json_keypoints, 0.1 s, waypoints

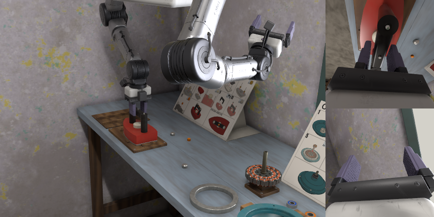R 230 -275 514, 76 17 62, 30 -95 -12, 94. L 92 225 126, 0 0 -100, 97 -24 0, 36. Base. Camera -880 -968 696, 64 69 -34, 74 -68 1
{"right": {"points": [138.1, -294.8, 439.7, 212.8, -220.9, 521.0, 246.9, -328.8, 507.9]}, "left": {"points": [91.9, 224.8, 245.5, 119.2, 218.7, 125.5, 64.4, 232.1, 125.6]}, "base": [0.0, 0.0, 0.000]}

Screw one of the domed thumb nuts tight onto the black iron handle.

{"right": {"points": [138.1, -294.8, 439.6, 212.8, -220.9, 520.9, 246.9, -328.9, 507.7]}, "left": {"points": [92.0, 225.2, 255.5, 119.2, 219.0, 135.5, 64.3, 231.9, 135.6]}, "base": [0.1, 0.6, -0.001]}
